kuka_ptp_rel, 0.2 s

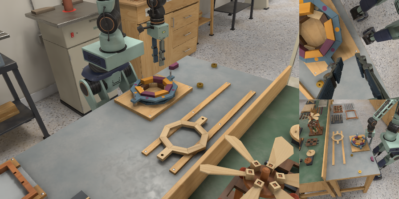R joints -38 -2 -27 139 -2 42 116, 311 52 117, 0 -1 -100, -97 24 0, 38. Torso joints 359. Base. Camera 1081 -785 662, -59 58 -56, 73 68 -5

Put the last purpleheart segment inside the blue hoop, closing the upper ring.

PTP_REL {A1 -3.95, A2 2.53, A3 5.04, A4 -0.52, A5 1.80, A6 -1.58, A7 2.93}
